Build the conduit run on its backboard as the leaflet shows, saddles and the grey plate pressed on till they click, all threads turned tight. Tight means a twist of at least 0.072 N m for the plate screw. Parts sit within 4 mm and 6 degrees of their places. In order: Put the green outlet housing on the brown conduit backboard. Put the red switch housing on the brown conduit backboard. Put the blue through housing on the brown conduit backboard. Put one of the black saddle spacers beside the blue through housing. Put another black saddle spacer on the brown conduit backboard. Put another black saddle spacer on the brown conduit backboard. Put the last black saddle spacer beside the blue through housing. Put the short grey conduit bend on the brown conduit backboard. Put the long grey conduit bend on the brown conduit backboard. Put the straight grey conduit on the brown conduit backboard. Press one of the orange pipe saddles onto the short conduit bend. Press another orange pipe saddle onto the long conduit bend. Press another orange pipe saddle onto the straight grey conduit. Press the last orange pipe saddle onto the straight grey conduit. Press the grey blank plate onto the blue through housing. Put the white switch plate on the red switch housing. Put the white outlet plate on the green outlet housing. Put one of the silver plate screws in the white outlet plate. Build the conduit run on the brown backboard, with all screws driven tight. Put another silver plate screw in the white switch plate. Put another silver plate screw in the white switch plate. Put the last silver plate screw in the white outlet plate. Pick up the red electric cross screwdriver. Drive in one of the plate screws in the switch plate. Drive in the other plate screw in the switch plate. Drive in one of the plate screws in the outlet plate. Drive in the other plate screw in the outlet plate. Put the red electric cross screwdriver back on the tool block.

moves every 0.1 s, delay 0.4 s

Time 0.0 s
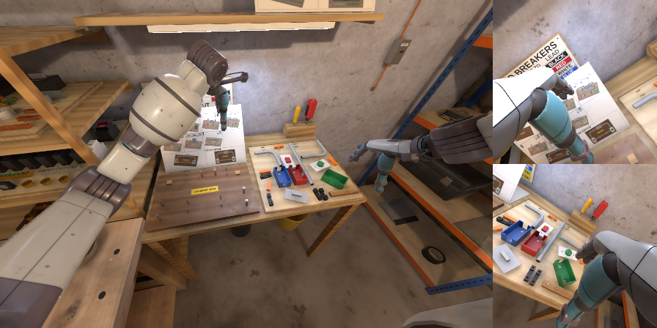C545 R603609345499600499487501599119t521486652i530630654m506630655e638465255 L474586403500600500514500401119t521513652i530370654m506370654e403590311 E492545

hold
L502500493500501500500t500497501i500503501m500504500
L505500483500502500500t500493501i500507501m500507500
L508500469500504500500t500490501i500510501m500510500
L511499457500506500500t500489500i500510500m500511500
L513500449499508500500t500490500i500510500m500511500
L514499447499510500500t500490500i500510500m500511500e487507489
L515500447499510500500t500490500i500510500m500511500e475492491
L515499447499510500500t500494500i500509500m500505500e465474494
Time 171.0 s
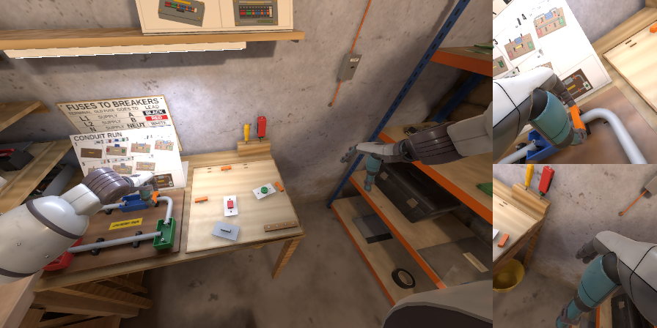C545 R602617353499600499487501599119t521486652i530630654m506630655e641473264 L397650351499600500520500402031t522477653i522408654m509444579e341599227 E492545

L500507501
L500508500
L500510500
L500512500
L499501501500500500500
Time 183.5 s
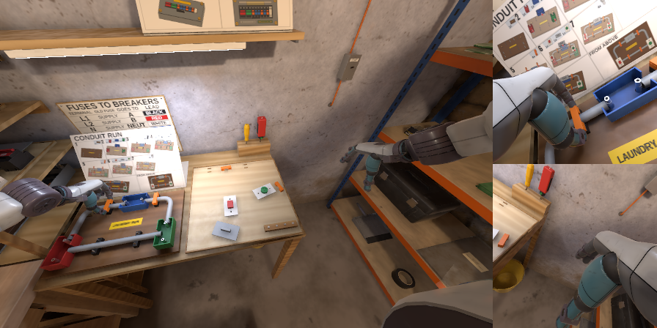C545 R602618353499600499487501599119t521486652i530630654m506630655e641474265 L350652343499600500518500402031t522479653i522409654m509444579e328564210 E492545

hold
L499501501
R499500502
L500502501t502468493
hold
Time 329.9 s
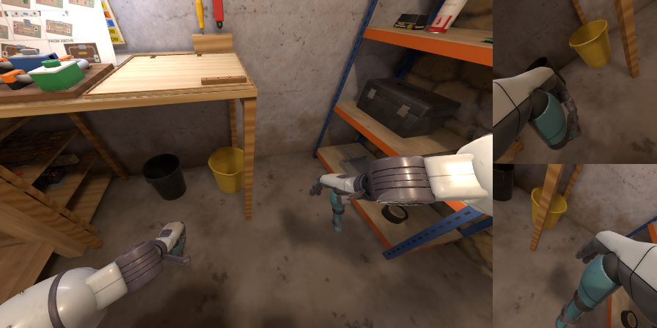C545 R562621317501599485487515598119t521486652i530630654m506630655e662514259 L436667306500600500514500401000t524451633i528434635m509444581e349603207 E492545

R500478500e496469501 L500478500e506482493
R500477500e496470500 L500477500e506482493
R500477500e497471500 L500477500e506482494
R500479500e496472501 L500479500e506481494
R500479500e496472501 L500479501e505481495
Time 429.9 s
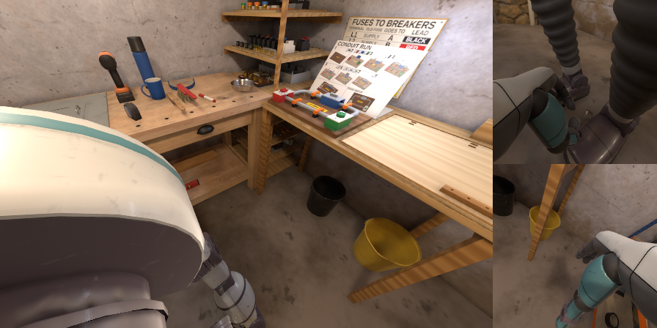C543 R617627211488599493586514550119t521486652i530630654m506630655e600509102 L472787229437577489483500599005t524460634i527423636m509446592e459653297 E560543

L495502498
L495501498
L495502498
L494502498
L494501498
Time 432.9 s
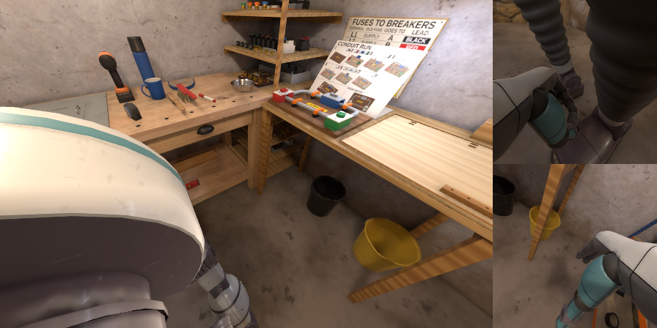C543 R617627211488599493586514550119t521486652i530630654m506630655e600509102 L465789226437577489483500599000t524451633i528434636m509446589e456654296 E560543

L501499501
L502497501500500501500m500499497
hold
hold
hold
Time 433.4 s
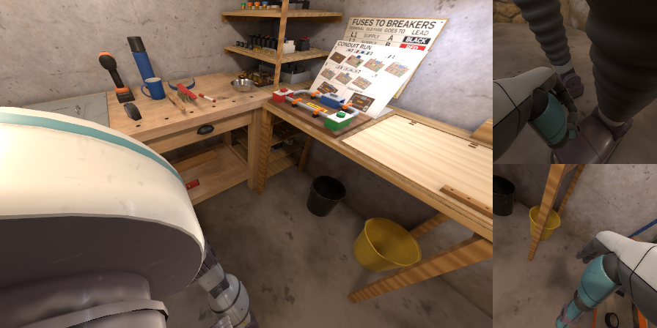C543 R617627211488599493586514550119t521486652i530630654m506630655e600509102 L465789226437577489483500599000t524451633i528434636m509446583e456654296 E560543

L507499501
L514498502
L519498503
L518499503
L519499505
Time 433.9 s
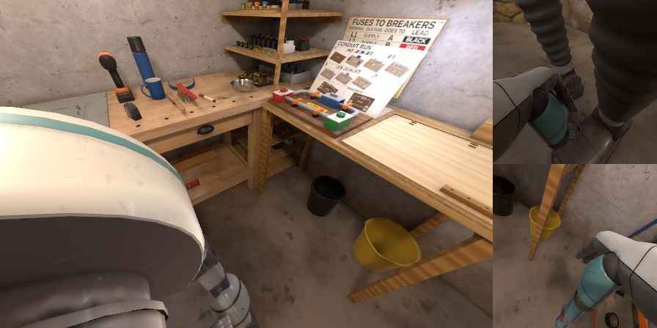C543 R617627211488599493586514550119t521486652i530630654m506630655e600509102 L466788227437577489483499599000t524451633i528434636m509445581e456654296 E560543

L518498505500499499500
L517498507500498498500
L515498509501497498500
L516498510501497498500
L516499510500497497500
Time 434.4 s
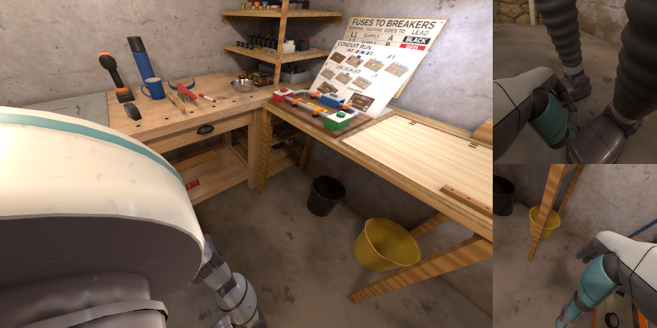C543 R617627211488599493586514550119t521486652i530630654m506630655e600509102 L475787228437577489483500598000t524451633i528434636m509445581e461654296 E560543

L516499511500497497500
L515499511501497498500
L515498510501497498500
L515499510500497497500
L515499510500497497500
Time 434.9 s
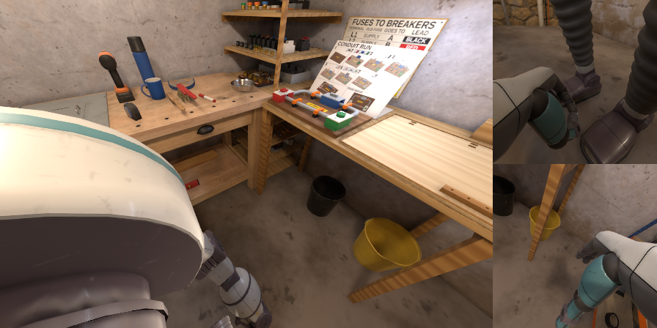C543 R617627211488599493586514550119t521486652i530630654m506630655e600509102 L483787233440579487478500598000t524451633i528434636m509445581e463653299 E560543

L515499510501497497500
L515498510501497498500
L516498510501497498500
L516499510501496498500
L515499510501497497500
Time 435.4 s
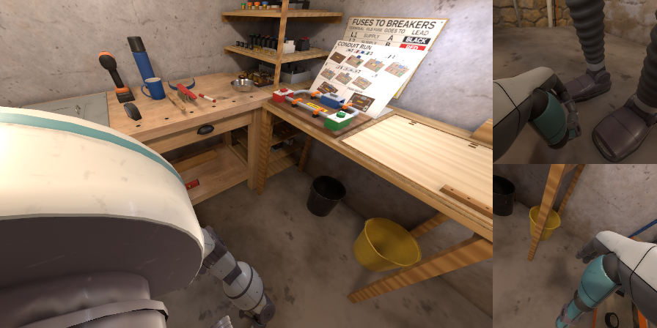C543 R617627211488599493586514550119t521486652i530630654m506630655e600509102 L491786238445582484473500596000t524451633i528434636m509445581e463652302 E560543

L513499510501497497500
L512499508
L507499505500498499500
hold
hold
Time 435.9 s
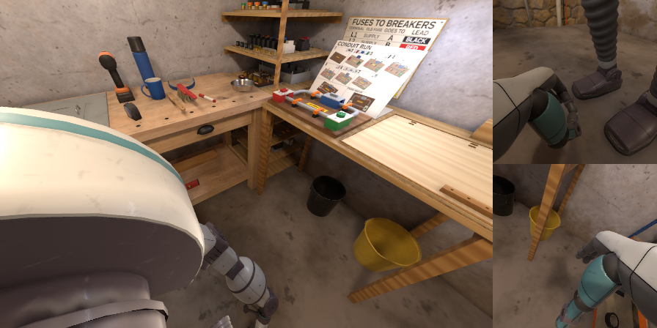C543 R617627211488599493586514550119t521486652i530630654m506630655e600509102 L499785243449584483468499595000t524451633i528434636m509445581e464651305 E560543

hold
hold
L508496507501499497500
L517491515502497494500
L527487523503495490500
L530485526503494489500
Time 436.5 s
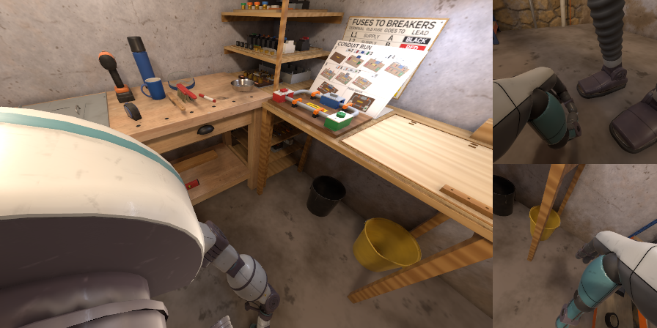C543 R617627211488599493586514550119t521486652i530630654m506630655e600509102 L502785245450585482465500594000t524451633i528434636m509445581e464650306 E560543

L533483529504493488500
L534483529504493487500
L534483528504493487500
L532483528504493488500
L526477526504493491500
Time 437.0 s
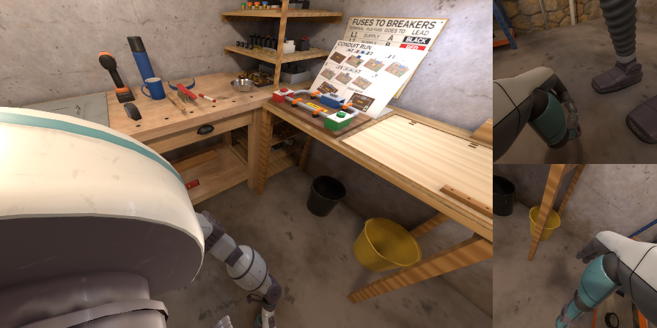C543 R617627211488599493586514550119t521486652i530630654m506630655e600509102 L513780254464592483459501591000t524451633i528434636m509445581e461647315 E560543

L519471522503492494500
L514464520502491496500
L510460520501491497500
L509457520501491498500
L509457520501490499500
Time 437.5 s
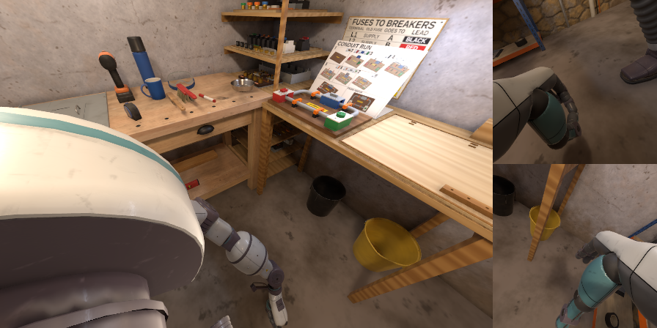C543 R617627211488599493586514550119t521486652i530630654m506630655e600509102 L529770268483598487449502586000t524451633i528434636m509445581e454641326 E560543

L509457519501490499500
L509457519501491499500
L509457519502491498500
L509458520502491499500
L509458520502490499500
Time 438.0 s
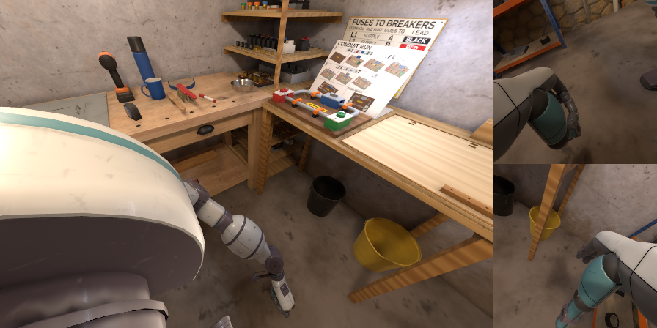C543 R617627211488599493586514550119t521486652i530630654m506630655e600509102 L535749278489599488435502576000t524451633i528434636m509445581e445630340 E560543

L510457520501490499500
L510457519501491499500e485480513
L510457520502491499500e488480513
L510457520502491499500e486483510
L509458519502490499500e480494500
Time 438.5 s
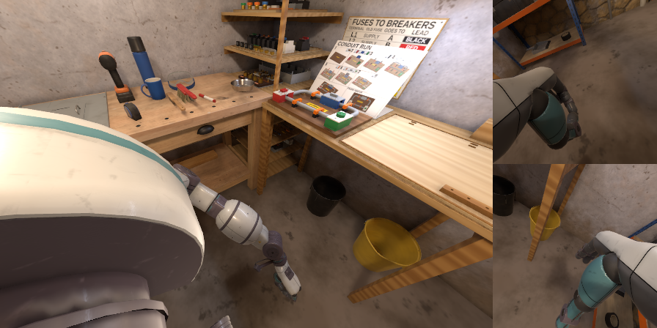C543 R617627211488599493586514550119t521486652i530630654m506630655e600509102 L540727288494599490424502565000t524451633i528434636m509445581e436620350 E560543

L510457519502490499500e475504489
L510458519502491499500e474512481
L510457520502491499500e477516476
L510458520503491500500e481520472
L511457519503490500500e487525469
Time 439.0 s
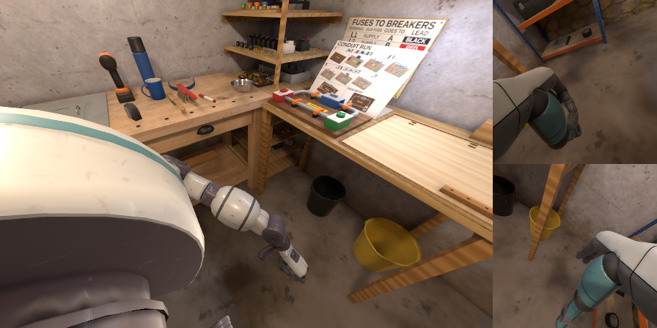C543 R617628211488599493586514550119t521486652i530630654m506630655e600509102 L545705297497600492414502551000t524451633i528434636m509445581e428612354 E560543

L511457519503490500500e492529465
L510458519503491500500e499533461
L510458520503491500500e506535459
L510460519503491500500e514534461
L510461518503491501500e521531465
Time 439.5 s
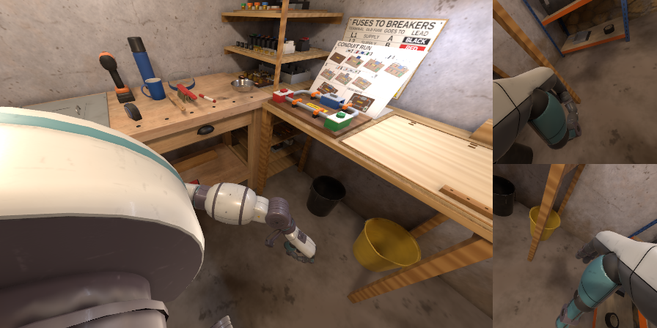C543 R618628211488599493586514550119t521486652i530630654m506630655e600509102 L551683307499600495407501536000t524451633i528434636m509445580e417620343 E560543

L508467514503493501500e523525471
L507474511502494501500e522520477
L504485506e515512486
hold
hold
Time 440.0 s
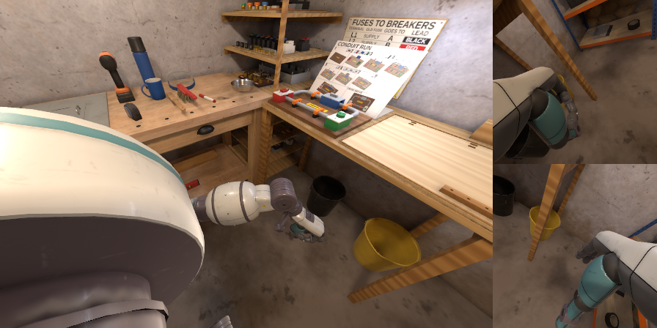C543 R618628211488599493586514550119t521486652i530630654m506630655e600509102 L555663317501600499402501521000t524451633i528434636m509445580e420636325 E560543

L501501500
hold
R500498500 L501499500
R500495500e499496499 L500495500e503502492
R500490500e499491499 L500490500e506500485
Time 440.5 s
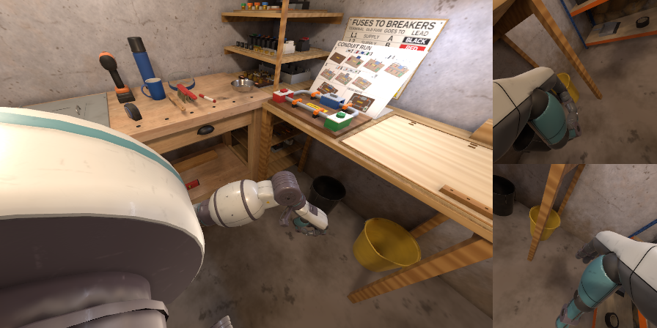C543 R618628211488599493586514550119t521486652i530630654m506630655e600509103 L557657319500600500402500517000t524451633i528434636m509445580e426641318 E560543

R500485500e499485500 L500485500e507496482
R501480500e498480501 L501480500501500500500e507490485
R501476500e497476500 L501477500e507487486
R501472500e496473500 L501472501e508485489
R500470500e496472499 L500470500e509485490
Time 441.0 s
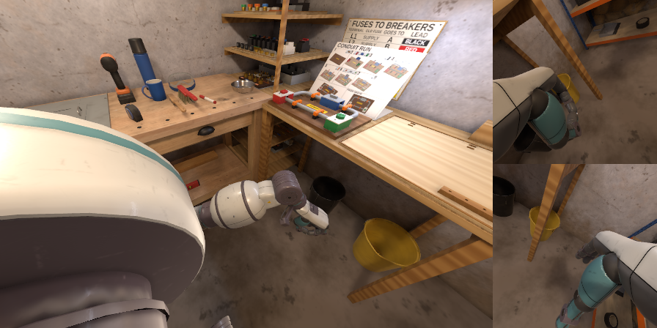C543 R618627212488599493586514549119t521486652i530630654m506630655e600510102 L557657320500600500402500517000t524451633i528434636m509445580e428644316 E560543

R500473500e497474500 L500473500e507484492
R500476500e498476501 L501477500e505483493
R500478500e498476502 L501478501e504482494
R500477501e498475502 L501476500e504481494
R500476500500500499500e498474502 L500476500500500500500e503480494
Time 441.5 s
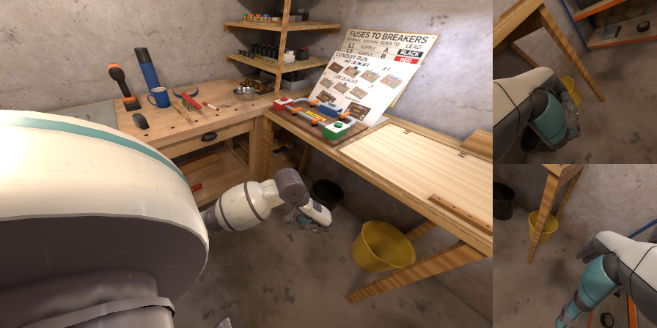C543 R621625213488599493586513549119t521486652i530630654m506630655e601509103 L560655321501600501402500517000t524451633i528434636m509445580e434649311 E560543

R500475500e498473501 L500475500e503480494
R500476500e498474501 L500477500e502480494
R500476500e498474502 L501476500e503479495
R501476500e498473502 L501476500e503479495
R501475500e497472502 L501474500e503478495
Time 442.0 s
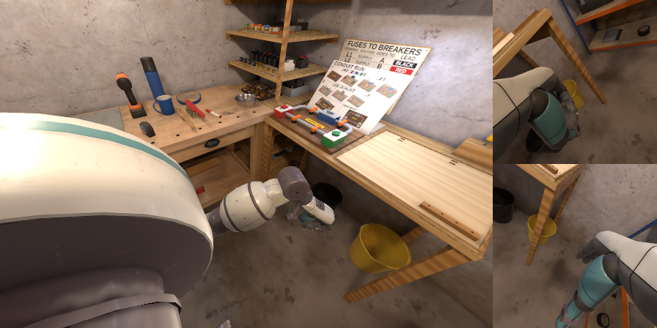C543 R623625215489599493586513550119t521486652i530630654m506630655e602509105 L563655323501600501402500517000t524451633i528434636m509445580e439651309 E560543

R500475500e497471502 L500475500500500499500e502478494
R500476501e497472503 L500476501e501478494
R500477501e497473503 L500478500e502478494
R500478500e497473503 L501478500e502477494
R501476500e496471503 L501476500501500500500e503476494
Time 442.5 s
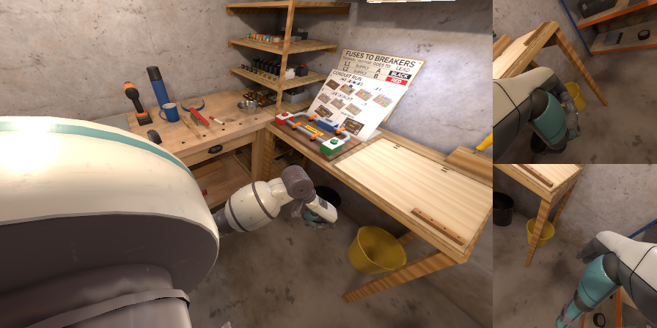C543 R627626216489599493586513550119t521486652i530630654m506630655e604508108 L566655325501600501402501517000t524451633i528434636m509445580e444654308 E560543

R500476500e496470503 L500476500e502476494
R500477500e496471504 L499478500e501477493
R499479500e495472504 L500479500e502477493
R500480500e495472505 L500480500e501477492
R500482499e495472506 L499481499e501477491
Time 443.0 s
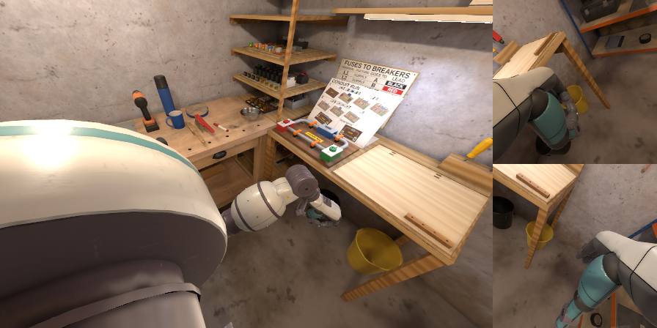C543 R632627219489599494586513550119t521486652i530630654m506630655e608508112 L571657328502600502402501517000t524451633i528434636m509445580e450656308 E560543

R499486499e495475507 L498486499499500501500e499477490
R499492499e497480508 L498492499e498481490
R498497500500500501500 L498498499e499489492
R499503499 L497504499500500501500e499498494
L499502499500500501500e501501498
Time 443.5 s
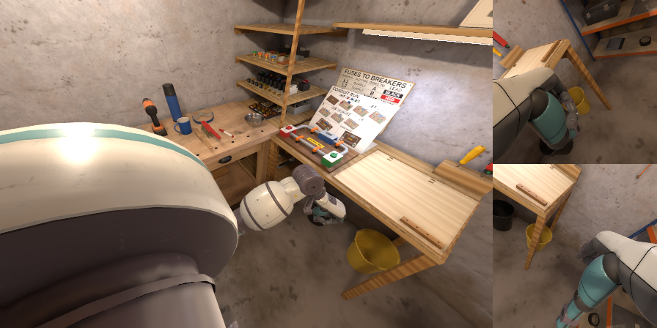C543 R640631224489599494586513550119t521486652i530630654m506630655e614507119 L579660332502600501402501517000t524451633i528434636m509445580e458658308 E560543

hold
hold
hold
L501489502500498500500
L503478503500497500500
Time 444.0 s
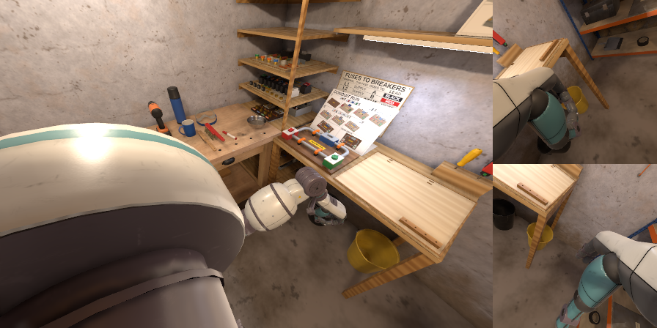C543 R643636226488599493586514549119t521486652i530630654m506630655e617507125 L582665334500600500402500517000t524451633i528434636m509445580e461658307 E560543

L504466503500496499500
L504461503500495500500
L505457503500494500500
L505456504500493500500
L505458504500494500500
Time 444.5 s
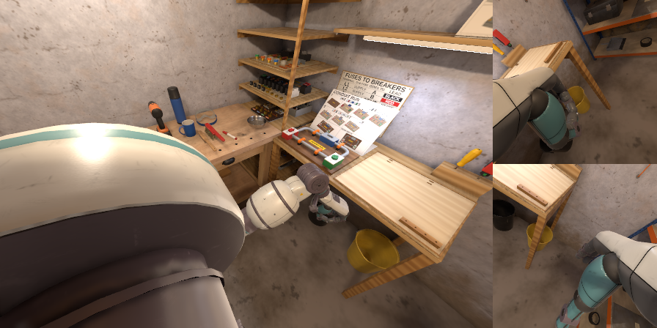C543 R643635226488599493586514549119t521486652i530630654m506630655e617507124 L583660334500600501401500515000t524451633i528434636m509445580e464658308 E560543

L504459504500494500500
L504467503500495500500
L502475502
R500500500 L501487501500498501500
hold
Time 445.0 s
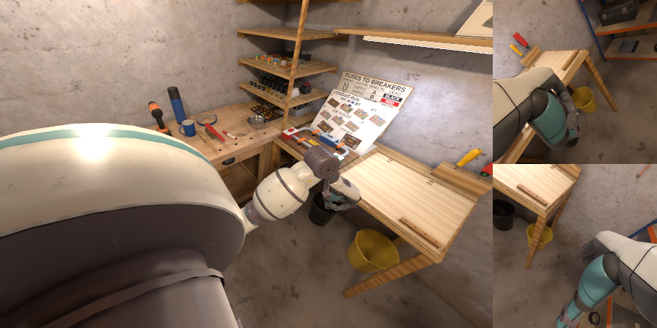C543 R643635226488599493586514549119t521486652i530630654m506630655e617507125 L585639336501600500400501504000t524451633i528434636m509445580e475656313 E560543

hold
hold
hold
B502501500
B507503500
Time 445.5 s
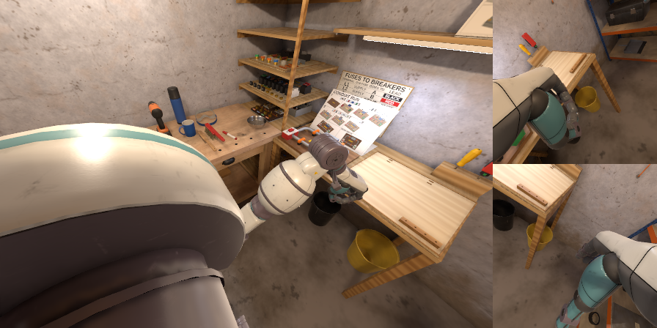C543 R643635226488599493586514549119t521486652i530630654m506630655e617507125 L586631337500600500400500499000t524451633i528434636m509445580e482653316 E560543

B516506500
B525510500
B533513500
B541517500
B548519500
B554522500
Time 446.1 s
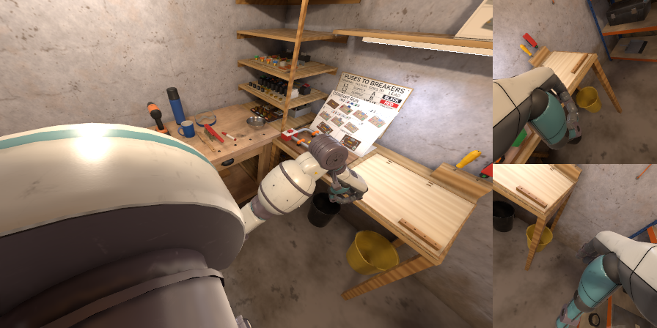C543 R644635226489599494586513550119t521486652i530630654m506630655e617507125 L586630337500600501400500499000t524451633i528434636m509445580e482654316 E560543

B559524500
B564526500
B567527500
B569528500
B570528501
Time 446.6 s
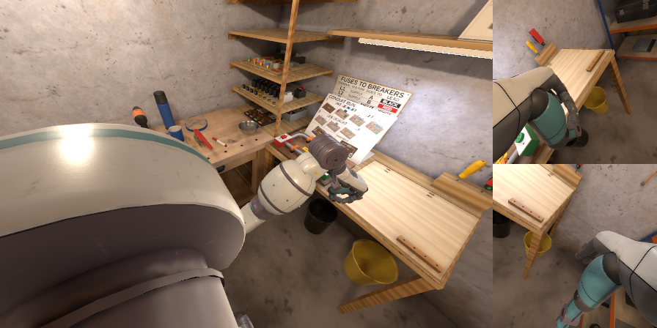C543 R643635226488599494586513550119t521486652i530630654m506630655e616507122 L586630337500600501400500499000t524451633i528434636m509445580e480653314 E560543

L500499500 B570528501
B569527500
B566527500
B563525500
B558524500
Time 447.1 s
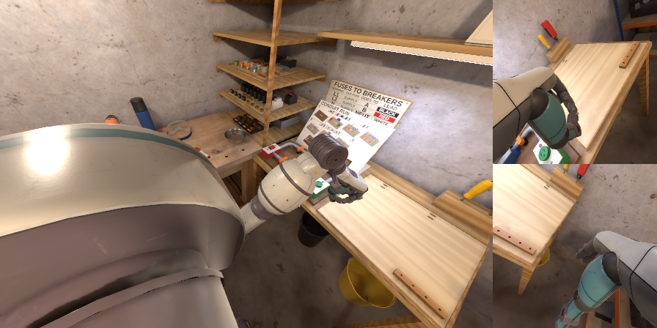C543 R643635226488599493586514549119t521486652i530630654m506630655e615507121 L586631337500600500400500499000t524451633i528434636m509445580e480653313 E560543

B553521500
B547519500
R499499499500500500500 B540516500
B532513500
B524509500
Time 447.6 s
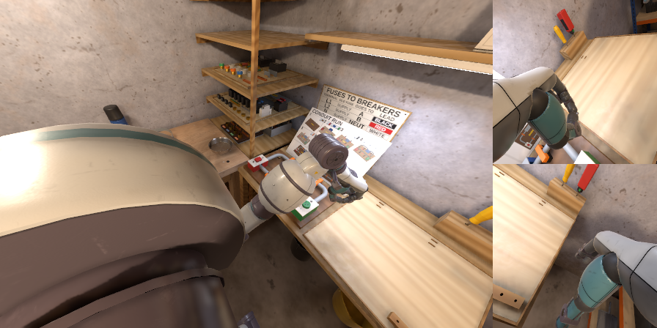C544 R643635226488599493586514549119t521486652i530630654m506630655e615507122 L586631337500600500400500499000t524451633i528434636m509445580e480653313 E560543

B515506500
hold
R498499497
hold
hold
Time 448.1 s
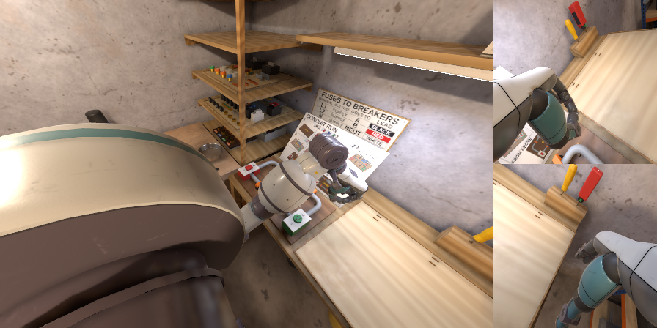C544 R643635226488599493586514549119t521486652i530630654m506630655e616506123 L586631336500600500400500499000t524451633i528434636m509445580e481653315 E560543

hold
hold
hold
hold
hold
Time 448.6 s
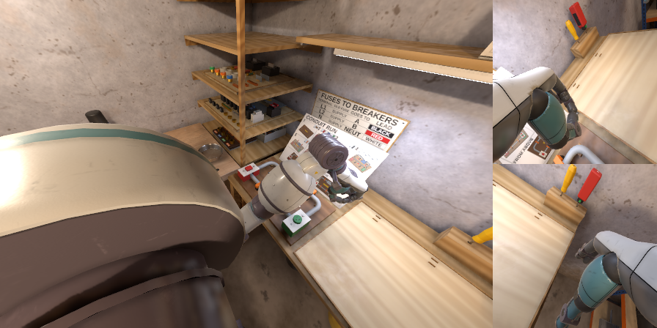C543 R643635226488599493586514549119t521486652i530630654m506630655e618507125 L586630337500600500400500499000t524451633i528434636m509445580e483653317 E560543

hold
hold
E492501
E470506
E436513
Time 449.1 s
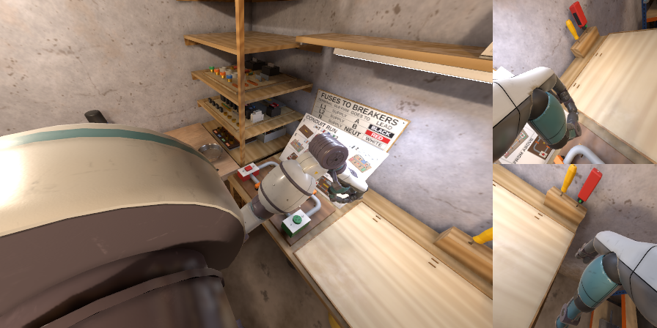C543 R643635226488599493586514549119t521486652i530630654m506630655e617507125 L586630337500600500400500499000t524451633i528434636m509445580e482653316 E560543

E401521
E373526
E359529
E360529
E376526
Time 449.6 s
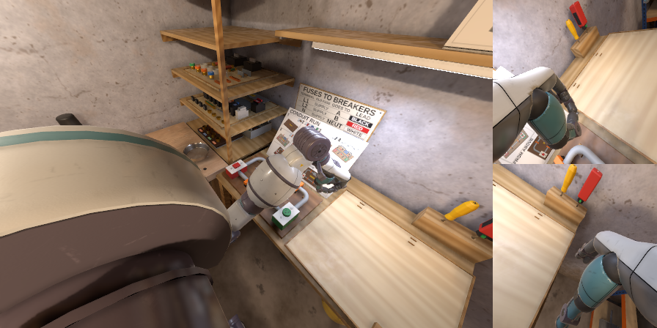C545 R642635246489599492578514561119t521486652i530630654m506630655e630506142 L570630348500600500401500486000t524451633i528434636m509445580e470653313 E552545

E407520
E444512
Li501504498
hold
hold
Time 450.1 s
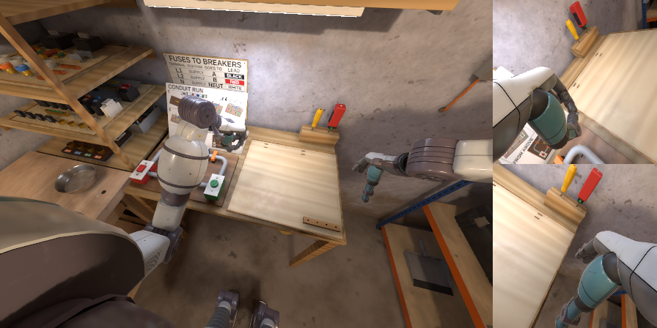C553 R599632334497599487523514596119t521486652i530630654m506630655e655503246 L479627368500600500432500427000t524451633i528434636m509445580e423650279 E514553

hold
hold
hold
R509497496501500500500 L510506500500502500500
R520493491502500500500 L520512500500505500500
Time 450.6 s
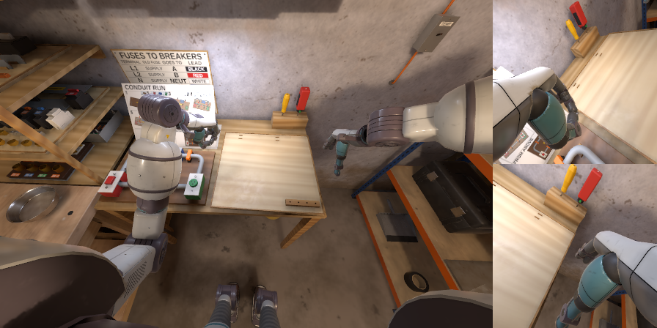C555 R583631348499599486509514599119t521486652i530630654m506630655e651502268 L460626365500600500443500418000t524451633i528434636m509445580e417649268 E506554

R534488485503500500500 L531517500500507500500
R542486481503500500500 L535518500500507500500
R542487480503500500500 L534518499500507500500
R537488482503500500500 L528517500500506500500
R532489485 L524515501501506500500
R526490489501501499500e513524455 L520513501501505500500
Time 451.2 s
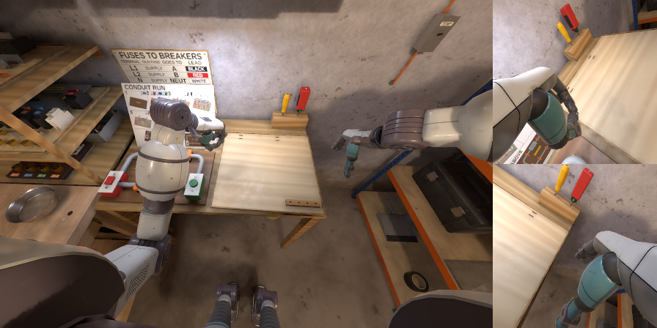C555 R593628344499599489509511599119t521486652i530630654m506630655e656504258 L468631365500600500437500422000t524451633i528434636m509445580e419650267 E506554

R522493491501501499500e510524461 L517511500500504500500
R520494491501500499500e505509470 L516509500500503500500e503501500
R521494490502500499500e498486480 L516510500500503500500e497499501
R526488489503500499500e489455485 L519509502501504499500e494496502
R534489483502500500500e483440487 L522518500500506499500e492497502
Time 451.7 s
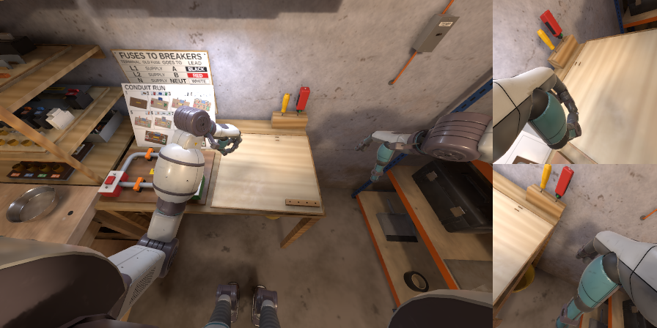C555 R610622336499600494510506599119t521486652i530630654m506630655e666513229 L481639365499600500430500429000t524451633i528434636m509445580e425651267 E506554

R536488484502500500500e483448484 L525525499500506499500e497501498
R530488488e488466484 L524529499501506500500
R518496491501500500500e493483492 L521532497500505500500
L516526498500504500500
R502499500 L510516500500503499500
